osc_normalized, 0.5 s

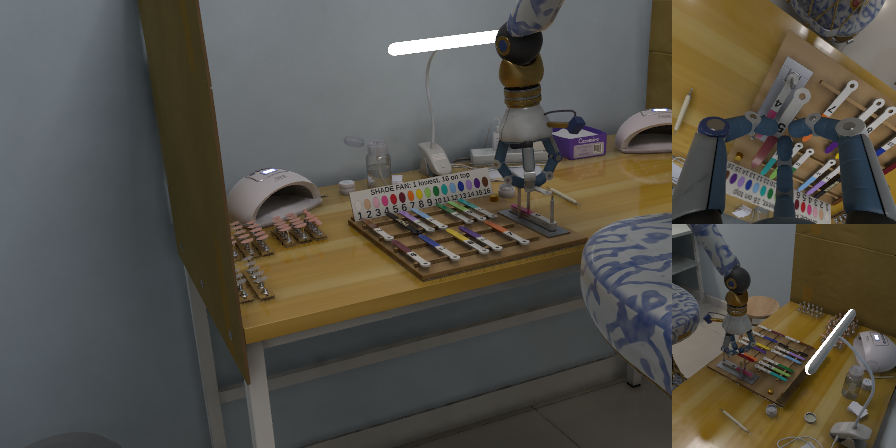R 470 69 84, 1 -9 -100, -9 99 -9, 13, tips 0 -16 133, 11 7 133, -11 7 132. Base. Camera -647 690 477, 92 -22 -33, -26 -96 -8

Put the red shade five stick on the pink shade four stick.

[0.003, -0.043, -0.009, 0.019, -0.009, 0.007, 1.00, 0.000, 0.000, 0.000, 0.000, 0.000, 0.000, 0.000, 0.000, 0.000, 0.000, 0.000, 0.000]
